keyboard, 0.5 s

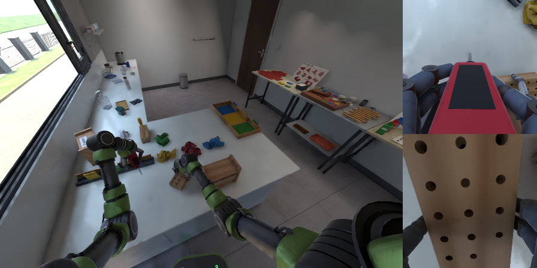R -131 851 479, 0 100 0, 91 0 -42, 83, tips 0 -50 145, 12 50 146, -12 50 146. L -364 622 428, -1 100 -1, 63 1 78, 35, tips 0 27 144, 12 -26 146, -12 -24 146. Base. Head -6 43. Camera 1748, 0 69 73, 100 0 0

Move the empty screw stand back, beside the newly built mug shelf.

R> d24 f1 s70 q32 x15 L> x15
